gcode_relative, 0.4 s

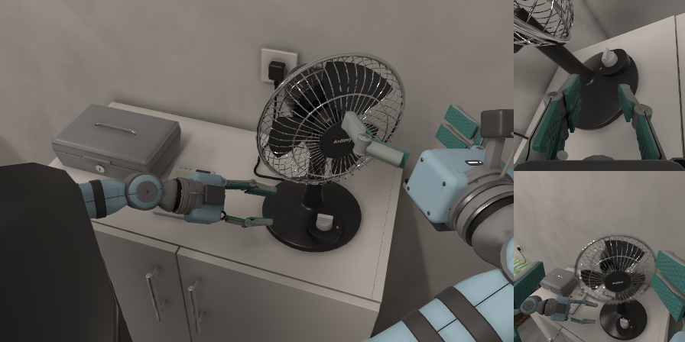R 538 -23 427, 18 98 -7, 96 -19 -20, 120. L 482 199 97, 90 -18 -41, -39 -74 -55, 46. Camera 200 -339 743, 33 66 -68, 90 -44 1

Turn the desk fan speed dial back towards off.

T2 G91 G1 X20.2 Y-4.8 Z0.1 A-15.8 B5.2 C-1.4 S46.1
